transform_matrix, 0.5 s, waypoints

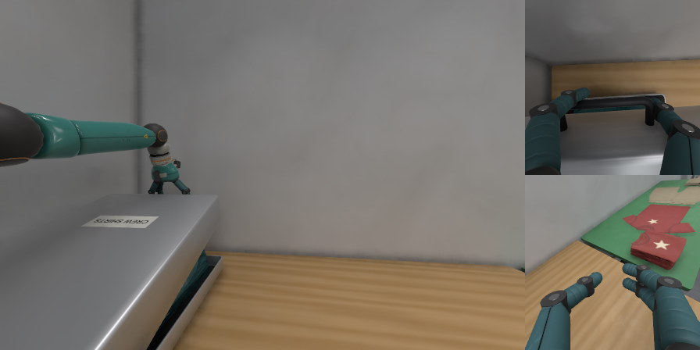R 618 -367 257, 84 -19 -50, -29 -95 -13, 28, tips 0 -23 145, 12 22 147, -12 22 147. L 501 703 221, 35 20 -92, 44 -90 -3, 104, tips 0 60 147, 12 -40 148, -12 -83 142. Base. Head 38 0. Camera 179 56 318, 79 62 0, 62 -79 0
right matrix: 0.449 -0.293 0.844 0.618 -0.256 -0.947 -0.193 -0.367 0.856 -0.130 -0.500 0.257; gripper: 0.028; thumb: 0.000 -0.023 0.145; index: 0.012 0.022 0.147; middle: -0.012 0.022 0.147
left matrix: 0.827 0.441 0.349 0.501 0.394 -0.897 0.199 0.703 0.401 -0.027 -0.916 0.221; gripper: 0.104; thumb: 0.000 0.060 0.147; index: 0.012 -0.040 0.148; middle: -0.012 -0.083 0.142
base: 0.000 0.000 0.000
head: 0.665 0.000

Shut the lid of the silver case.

right matrix: 0.449 -0.294 0.844 0.617 -0.257 -0.947 -0.193 -0.367 0.856 -0.130 -0.500 0.257; thumb: 0.000 -0.024 0.146
left matrix: 0.818 0.463 0.341 0.481 0.415 -0.886 0.208 0.711 0.398 -0.029 -0.917 0.221; gripper: 0.098; thumb: 0.000 0.052 0.147; index: 0.012 -0.052 0.147; middle: -0.012 -0.069 0.148
base: -0.001 0.005 -0.024
